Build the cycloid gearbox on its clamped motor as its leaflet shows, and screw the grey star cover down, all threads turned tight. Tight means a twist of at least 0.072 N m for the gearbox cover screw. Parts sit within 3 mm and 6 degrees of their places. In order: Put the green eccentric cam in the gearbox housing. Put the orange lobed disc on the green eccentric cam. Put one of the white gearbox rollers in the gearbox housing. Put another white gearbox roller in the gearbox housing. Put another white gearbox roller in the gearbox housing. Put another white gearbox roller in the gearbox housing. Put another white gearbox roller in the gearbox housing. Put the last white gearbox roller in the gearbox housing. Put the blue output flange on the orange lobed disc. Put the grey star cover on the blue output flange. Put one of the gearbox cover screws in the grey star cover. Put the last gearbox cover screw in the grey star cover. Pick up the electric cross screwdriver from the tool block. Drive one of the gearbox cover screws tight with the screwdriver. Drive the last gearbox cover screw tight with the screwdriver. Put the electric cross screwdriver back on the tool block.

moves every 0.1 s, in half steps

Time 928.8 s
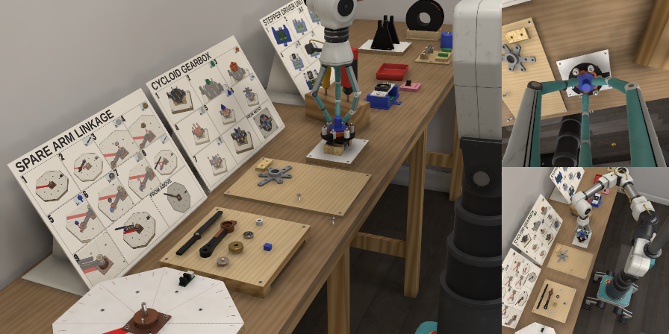C526 R546668658500600500593501536034t500476699i520512700m480512700e616594711

R431454440500502500500
R394474417500504500500
R376494402i501500500e346500445
R368514393502504500500
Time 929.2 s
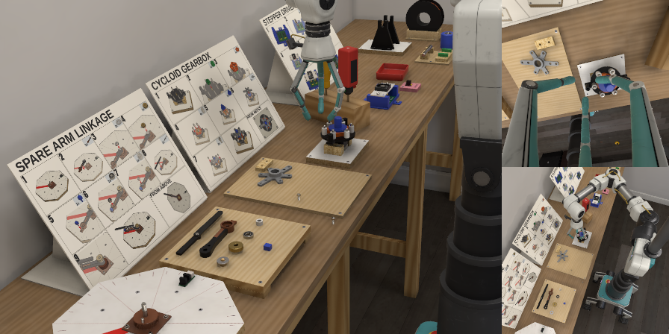C526 R531663647500600499594500534048t500469699i526515700m473515700e597593706

R370532393502504500500
R382550402
R398566416500504502500
R425576436500504502500
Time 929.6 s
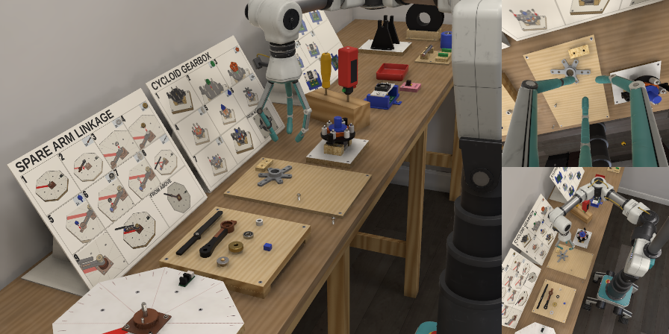C526 R511670631501600500595499533048t500469699i526515700m473515700e574597693

R449578458
R474568476
R487554489
R496532494
